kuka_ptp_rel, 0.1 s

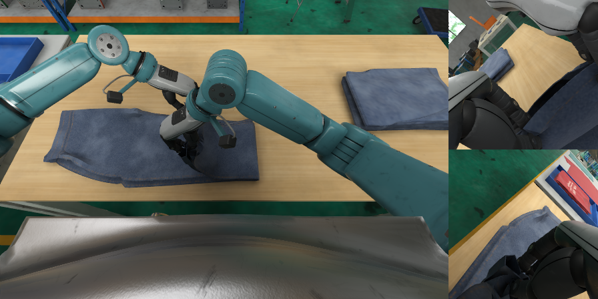R joints 50 6 -61 107 55 -85 -10, 326 93 169, 0 -5 -100, -1 100 -5, 1, tips 14 39 125, 22 55 125, 3 54 126. L joints 59 41 -61 99 95 -63 -45, 441 94 169, 0 -14 -99, -1 99 -14, 1, tips 16 -34 124, 20 -50 126, 4 -49 125. Torso joints 377. Base. Head 0 63. Camera 108 0 593, 45 0 -89, 0 -100 0

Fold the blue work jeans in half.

R: PTP_REL {A1 -0.69, A2 -0.88, A3 -1.03, A4 -1.97, A5 -1.15, A6 1.53, A7 -0.71}
R: GRIP(0.0)
L: PTP_REL {A1 -1.11, A2 0.45, A3 -0.10, A4 -0.80, A5 -0.02, A6 0.35, A7 -1.76}
L: GRIP(0.0)
